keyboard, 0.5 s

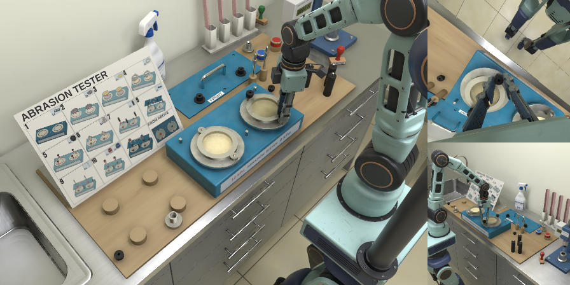R 219 861 849, 0 100 -1, 11 -1 -99, 23. Base. Camera 1002, 1 76 65, 100 -1 0

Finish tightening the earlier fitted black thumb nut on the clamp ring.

> z16
